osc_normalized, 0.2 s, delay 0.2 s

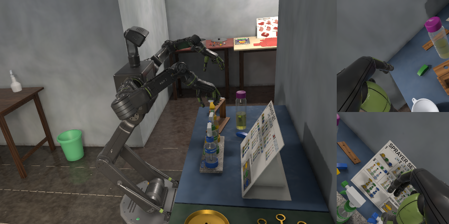R 445 -286 1118, 10 2 -99, 97 21 10, 40, tips 15 19 124, 24 73 125, 6 74 125, -10 40 66, -21 39 60. L 446 293 1113, 9 -1 -100, -97 21 -9, 96, tips 15 12 123, 23 -103 125, 7 -106 125, -10 -40 66, -22 -39 60. Base. Camera 528 -1502 1642, -21 89 -41, 98 18 -11

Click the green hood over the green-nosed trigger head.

[0.016, -0.015, -0.010, 0.003, 0.003, 0.000, 0.17, 0.000, 0.000, 0.000, 0.000, 0.000, 0.000, 0.000, 0.000, 0.000, 0.000, 0.000, 0.000, 0.000, 0.000, 0.000, 0.016, -0.015, -0.002, 0.003, 0.002, 0.000, -1.00, 0.000, 0.000, 0.000, 0.000, 0.000, 0.000, 0.000, 0.000, 0.000, 0.000, 0.000, 0.000, 0.000, 0.000, 0.000, 0.218, -0.208, -0.006]
